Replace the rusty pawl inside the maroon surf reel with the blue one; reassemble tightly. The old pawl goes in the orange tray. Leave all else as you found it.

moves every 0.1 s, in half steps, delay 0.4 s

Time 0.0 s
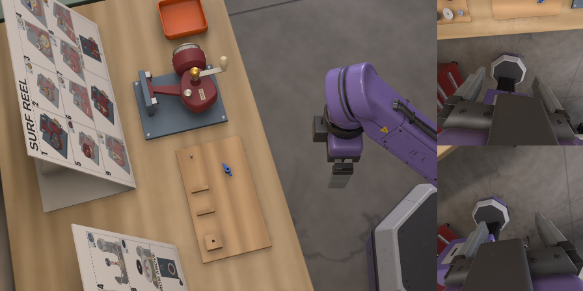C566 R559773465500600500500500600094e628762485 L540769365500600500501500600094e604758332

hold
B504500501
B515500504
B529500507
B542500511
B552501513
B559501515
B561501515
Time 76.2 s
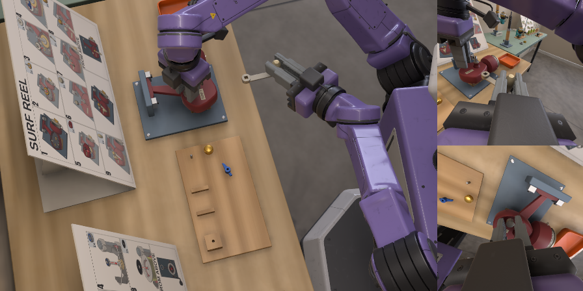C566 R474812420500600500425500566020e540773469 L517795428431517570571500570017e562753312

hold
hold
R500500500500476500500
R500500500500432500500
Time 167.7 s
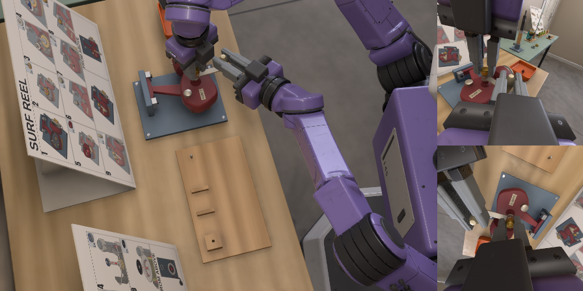C566 R478804428499600500418500443017e545772474 L490801435427517566567500574017e550763322

R500502500500630500500
R500502500500628500500
R500502500500628500500
R500502500500622500500
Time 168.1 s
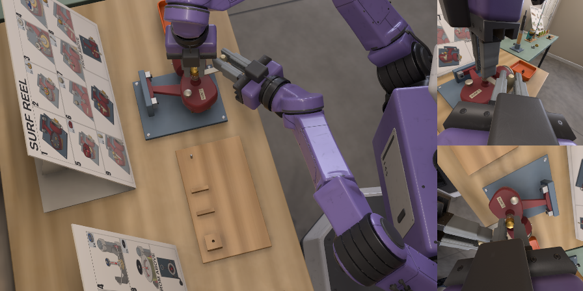C566 R478804428500600500402500519017e544774474 L490801435427517566567500574017e550763322

R500502500500586500500
hold
hold
R500502500500502500500
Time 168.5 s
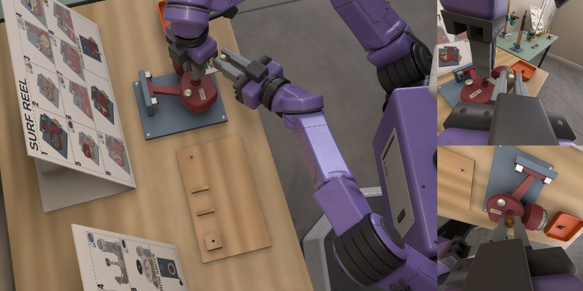C566 R478804428500600500445500583017e543775475 L490801435427517566567500574017e550763322

hold
hold
R500502500500500500514
R500502500500500500509
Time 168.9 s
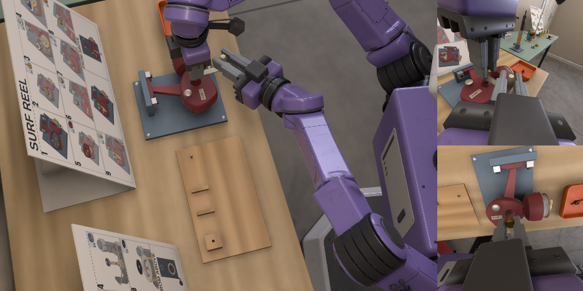C566 R478804428500600500470500595017e542776475 L490801435427517566567500574017e550763322

hold
hold
R500500500500492500500
R500500500500454500500
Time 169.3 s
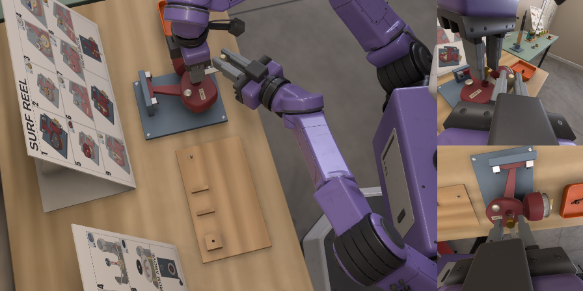C566 R478805428500600500471500596026e542776475 L490801435427517566567500574017e550763322

R500500500500410500500
R500498498500378500500
R500500498500368500500
R500500500500366500500
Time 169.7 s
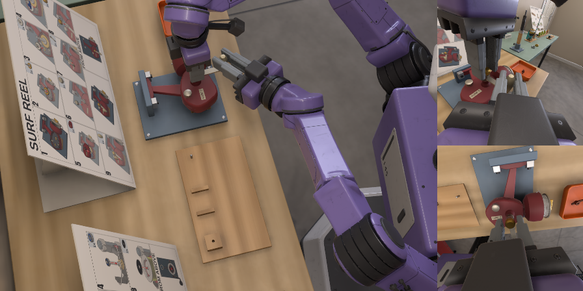C566 R478805428500600500463500593026e543776475 L490801435427517566567500574017e550763322

R500500500500366500500
R500500500500364500500
R500498500500366500500
R500498500500366500500
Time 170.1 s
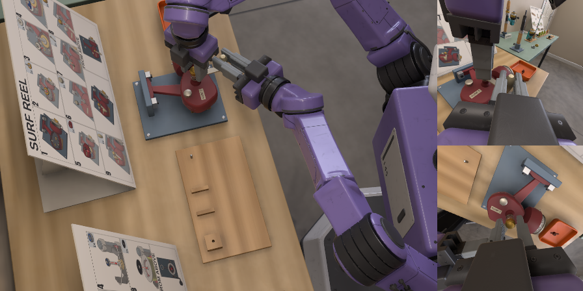C566 R478805428500600500414500550026e543775474 L490801435427517566567500574017e550763322

R500498500500366500500
R500500500500366500500
R500500500500366500500
R502500498498366500500
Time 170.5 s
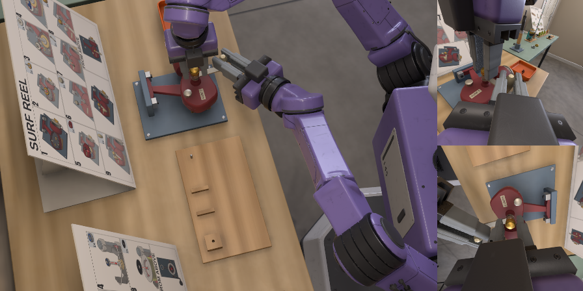C566 R478804428500600500408500461026e544773474 L490801435427517566567500574017e550763322

R502500500500364500500
R500500500500364502500
R500500500500366502500
R500500498500366500500
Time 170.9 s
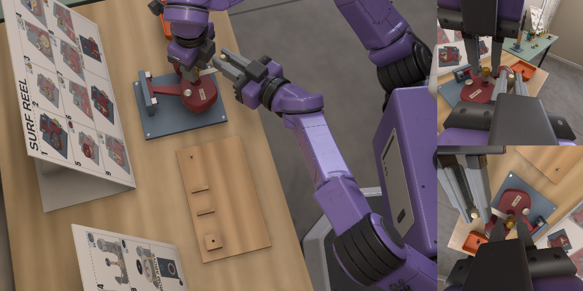C566 R478804428500600500466500406026e545772473 L490801435427517566567500574017e550763322

R500500500500366500500
R500498500500366500500
R500498500500366500500
R500500500500366500500
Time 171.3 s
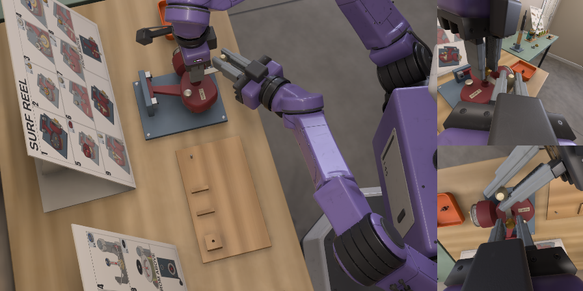C566 R478805428500600500547500412026e546771473 L490801435427517566567500574017e550763322

R500500500500366500500
R500500500500366500500
R500500500500366500500
R500500500500366500500
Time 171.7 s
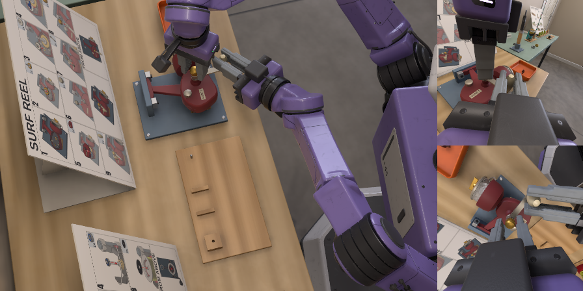C566 R478804428500600500597500475026e546770472 L490801435427517566567500574017e550763322

R500500500500372500500
R500498500500410500500
hold
hold
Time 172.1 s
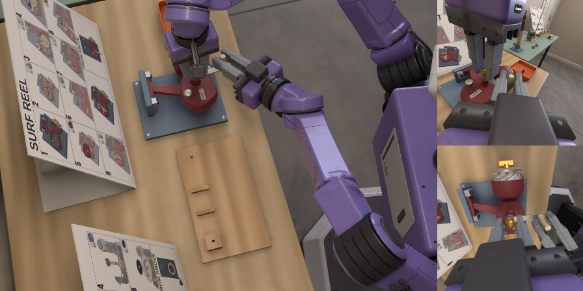C566 R478805428500600500584500554026e547769472 L490801435427517566567500574017e550763322

hold
hold
R502500500500500500474
hold
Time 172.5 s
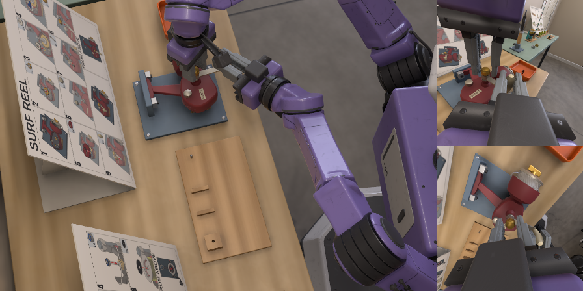C566 R478804428500600500557500582026e547769472 L490801435427517566567500574017e550763322

hold
hold
R500500500500524500500
R500500500500570498500
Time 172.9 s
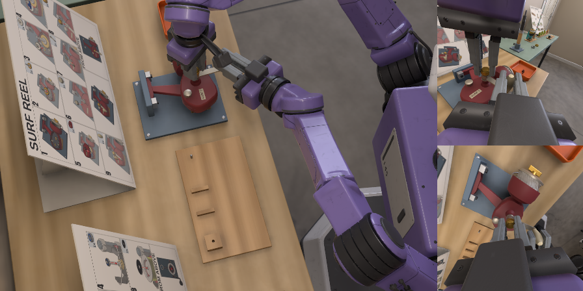C566 R478804428500600500557500582018e547769472 L490801435427517566567500574017e550763322

R500500500500608498500
R500500500500628500500
R500500500500634500500
R500500500500636500500
R500500500500636500500
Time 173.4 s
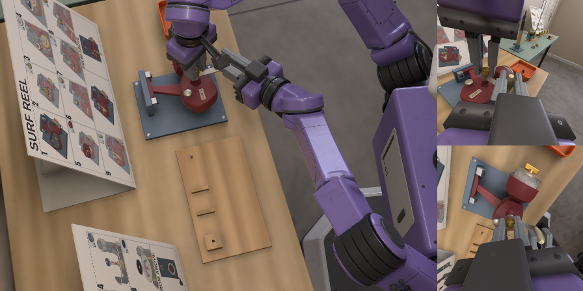C566 R478804428500600500575500566017e547769472 L490801435427517566567500574017e550763322

R500500498500636500500
R502500500500636500500
R502500500500634500500
R500500500500634500500
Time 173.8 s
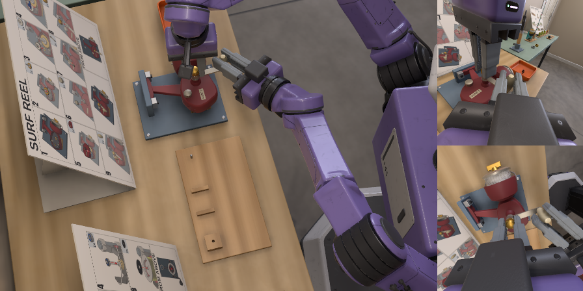C566 R478804428500600500600500490017e546770472 L490801435427517566567500574017e550763322

R500500500500636498500
R500500500500636498500
R500500500500636500500e492510505
R500500500500634500500
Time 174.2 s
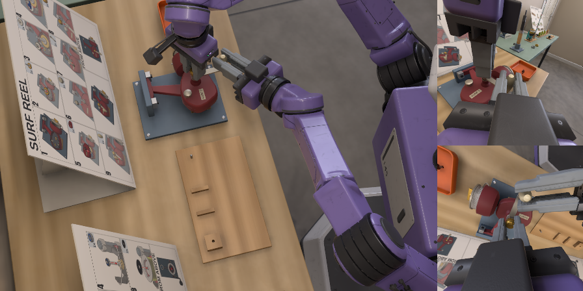C566 R478804428500600500560500420017e546770473 L490801435427517566567500574017e550763322

R500500500500636500500
R500500500500636500500
R500500500502636500500
R500500500500634500500
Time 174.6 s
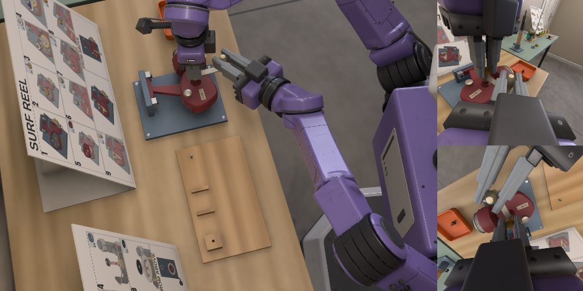C566 R478804428500600500481500402017e545772474 L490801435427517566567500574017e550763322

R500500500500636498500
R502500500500636498500
R502500500500636500500
R502500500500634500500
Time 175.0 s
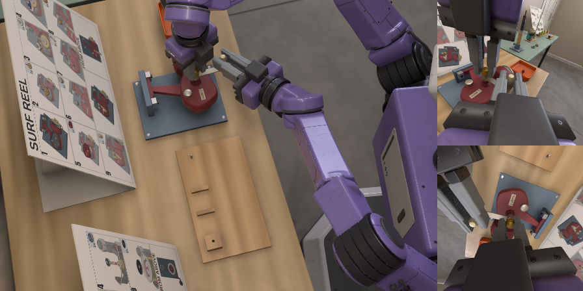C566 R478804428500600500415500448017e545773474 L490801435427517566567500574017e550763322

R500500500500634500500
R500500500500636498500
R500500500500636498500
R500500500500610500500
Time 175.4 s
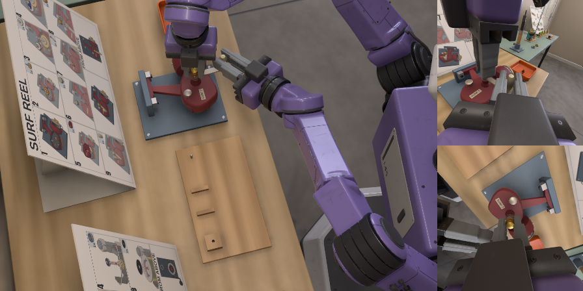C566 R478805428499600500404499528017e544774475 L490801435427517566567500574017e550763322

R502500500500566500500
hold
hold
hold
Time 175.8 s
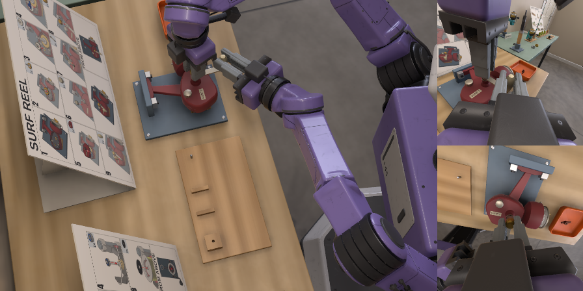C566 R478805428500600500456500590017e543775475 L490801435427517566567500574017e550763322

hold
R500500500500500500515
R500500500500500500508
hold
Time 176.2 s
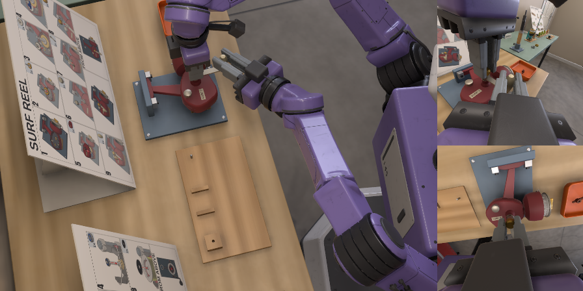C566 R478805428500600500473500596017e543776475 L490801435427517566567500574017e550763322

hold
R500500500500476498500
R500500500500432500500
R500500500500392500500
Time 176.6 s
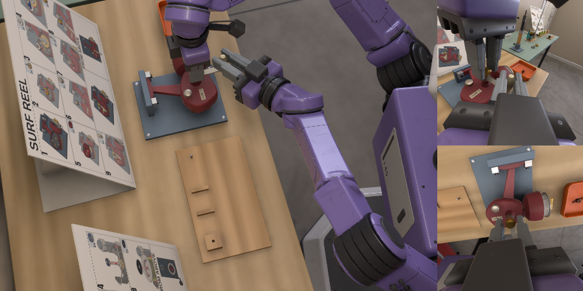C566 R478805428500600500473500596025e543776475 L490801435427517566567500574017e550763322

R502500500500370500500
R502500498500364500500
R500500498500364502500
R500500500500364502500
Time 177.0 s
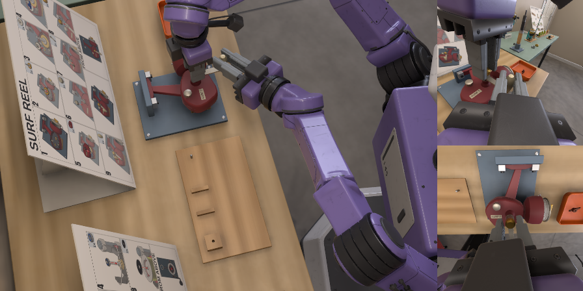C566 R478805428500600500443500582025e543775475 L490801435427517566567500574017e550763322

R500498500500366500500
R500498500502364500500
R500498498500364500500
R500500500500364502500
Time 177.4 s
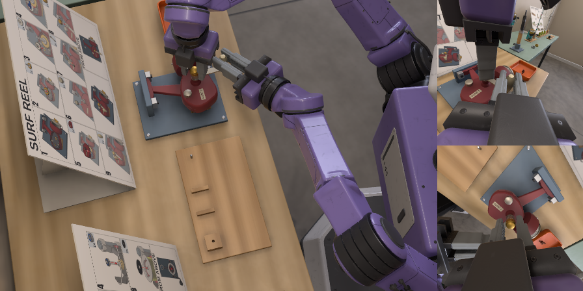C566 R478805428500600500401500513025e544774474 L490801435427517566567500574017e550763322

R500500500500366500500
R500500500500364500500
R500500500500364500500
R500500500500364502500
